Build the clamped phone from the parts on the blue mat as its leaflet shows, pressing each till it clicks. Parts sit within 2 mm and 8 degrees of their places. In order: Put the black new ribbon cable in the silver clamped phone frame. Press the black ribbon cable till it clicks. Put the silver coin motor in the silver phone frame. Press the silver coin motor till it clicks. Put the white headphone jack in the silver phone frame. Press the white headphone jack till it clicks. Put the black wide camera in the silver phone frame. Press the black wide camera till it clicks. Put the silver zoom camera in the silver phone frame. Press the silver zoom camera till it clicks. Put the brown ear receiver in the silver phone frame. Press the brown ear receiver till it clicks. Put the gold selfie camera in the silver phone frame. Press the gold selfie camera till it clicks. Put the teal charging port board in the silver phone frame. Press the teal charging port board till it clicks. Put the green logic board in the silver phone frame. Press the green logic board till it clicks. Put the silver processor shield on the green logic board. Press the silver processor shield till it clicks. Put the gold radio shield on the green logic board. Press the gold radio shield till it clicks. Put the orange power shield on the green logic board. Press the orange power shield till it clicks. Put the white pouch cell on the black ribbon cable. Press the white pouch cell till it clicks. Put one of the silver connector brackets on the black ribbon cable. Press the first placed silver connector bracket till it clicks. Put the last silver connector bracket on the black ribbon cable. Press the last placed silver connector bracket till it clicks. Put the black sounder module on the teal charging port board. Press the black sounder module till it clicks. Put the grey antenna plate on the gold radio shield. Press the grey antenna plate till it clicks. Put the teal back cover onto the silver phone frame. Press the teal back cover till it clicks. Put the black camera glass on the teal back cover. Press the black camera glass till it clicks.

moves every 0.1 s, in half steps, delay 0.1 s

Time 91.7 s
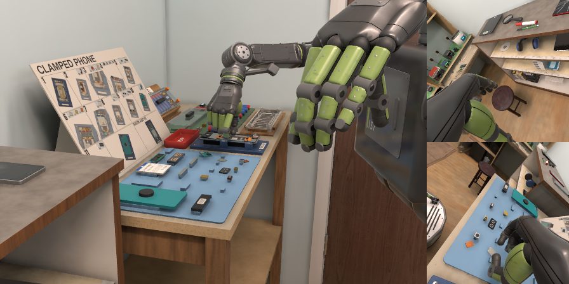C517 R513582528500600501467501406007t517531606i518563608m506543574r490541565l478539559e584535586 L533527358500600501581500558096t515512623i521394624m504394625r487393622l472396602e592518320

R516530471
R504528490
R499516498
hold
hold
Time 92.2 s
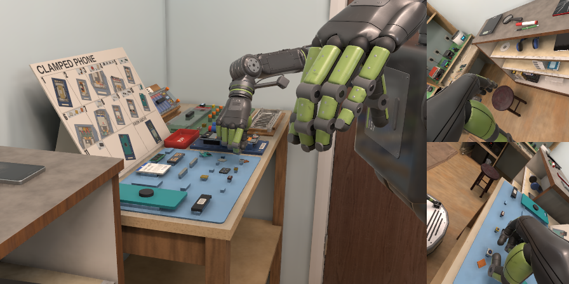C517 R518589521500600500468500405006t517532606i518563608m506543574r490540566l478539559e584536586 L533527358500600501581500558096t515512623i521394624m504394625r487393622l472396602e592518320

hold
hold
hold
R498500501
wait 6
R504506498
R507516497500502500500
R507520497
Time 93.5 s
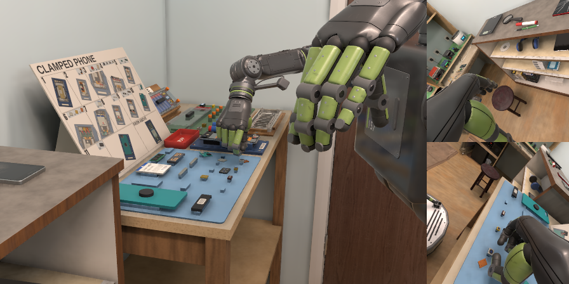C517 R518590521500600500468500405006t517532606i518563608m506543574r490540566l478539559e584536586 L533527358500600501581500558096t515512623i521394624m504394625r487393622l472396602e592518320

R503516497
R502512499
R500508500
hold
hold
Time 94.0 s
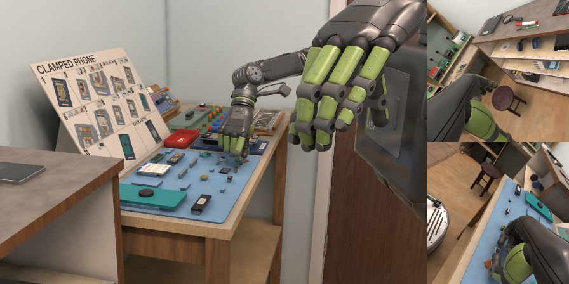C517 R519594520500600500467500406006t517532606i518563608m506543574r490540566l478539559e584536586 L533527358500600501581500558096t515512623i521394624m504394625r487393622l472396602e592518320

hold
R499500498t500504500i501495500
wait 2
R500500500t500502500i500495500
hold
Rt500498499i500498499
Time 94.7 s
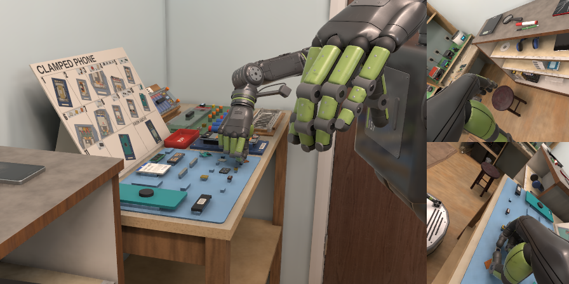C517 R519594520500600500467500405001t517535607i518558608m506543574r490540566l478539559e584536586 L533527358500600501581500558096t515512623i521394624m504394625r487393622l472396602e592518320

Rt501502498i501497497m500500497r500501498l501501498
Rr500500497
Rt501504498i501497498m500500497r500500497l501500497
Rt500504498m500500497r500500497l500500498
Rm500500497r500500497l500500498
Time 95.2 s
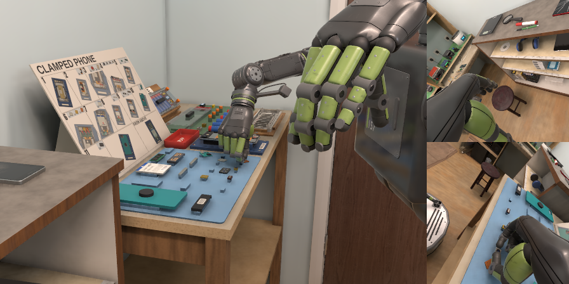C517 R519594520500600500467500405001t518534606i519557607m506543571r490540563l479539557e584536586 L533527358500600501581500558096t515512623i521394624m504394625r487393622l472396602e592518320

Rm500500497r500500497l500500498
hold
Rt500504498m500500497r500501498l501501498
R500488500
R500470500
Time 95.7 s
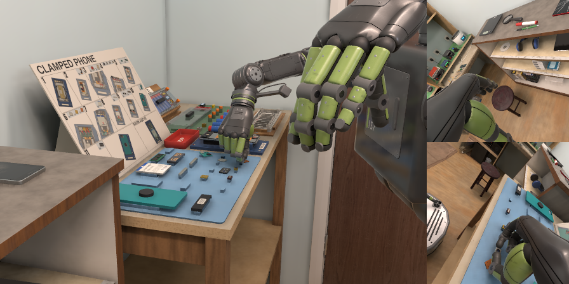C517 R519594520500600500467500405001t518534606i519557607m506544566r490541559l479540554e584536586 L533527358500600501581500558096t515512623i521394624m504394625r487393622l472396602e592518320

R493454509501510502500m500501498r500501498l500501499
R484444529501526502500
R474450546500544500500
R469472559499558498500
R466490562499564498500e533500501
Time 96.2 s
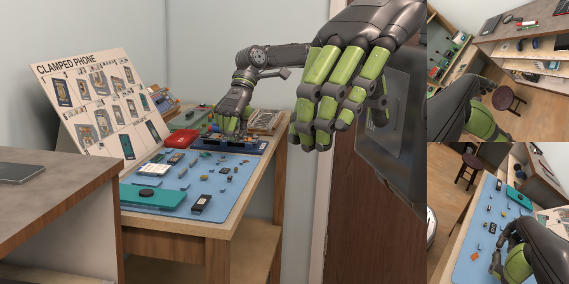C517 R515582527499600500445500416002t518534606i519557607m506545564r490542557l479541552e590534586 L533527358500600501581500558096t515512623i521394624m504394625r487393622l472396602e592518320

R467498560500566500500e529502501
R468500557502566499500
R469498555500566500500
R471500554500566500500
R469500555502566499500
